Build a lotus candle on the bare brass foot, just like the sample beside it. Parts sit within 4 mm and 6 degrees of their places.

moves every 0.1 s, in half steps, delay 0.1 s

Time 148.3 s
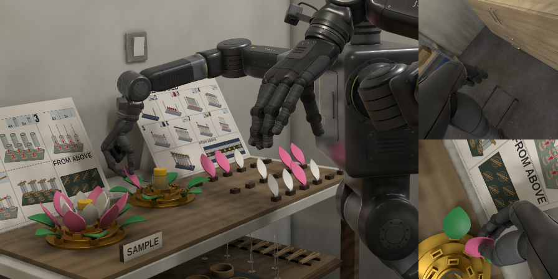C511 R442609689537593494408537512003t515537624i524555625m506555626r490543556l478542551e515541727 L526551499500600500582500557096t515512623i521394624m504394625r487393622l472396602e616526484

Rt500495500i500506500r500500503l500500503
Rr500499504l500499504
Rr500499503
Rr500497504l501498504
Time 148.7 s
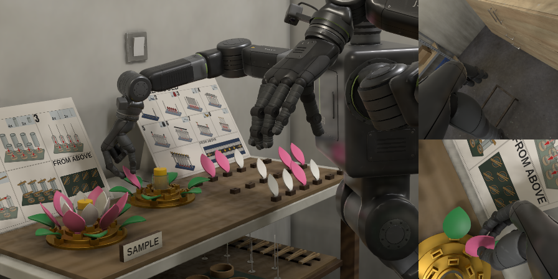C511 R442609689537593494408537512014t515532624i524561625m506561626r490542560l478541555e515541727 L526551499500600500582500557096t515512623i521394624m504394625r487393622l472396602e616526484

R497496499r500498504
R497490499r500498503l501499503
R493482500r500500502
R489474502r500500502l500500502
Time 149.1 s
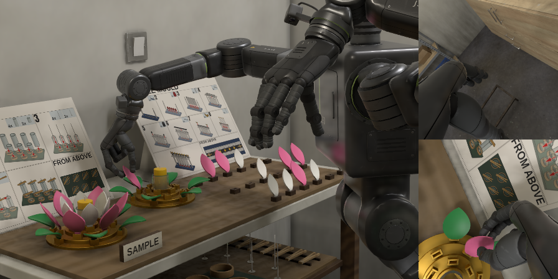C511 R442608689537593494408537512014t515532624i524562625m506561626r490539564l479539558e515540727 L526551499500600500582500557096t515512623i521394624m504394625r487393622l472396602e616526484

R489466505l500500501
R490462510
R502464520500506500500
R519470535501512497500
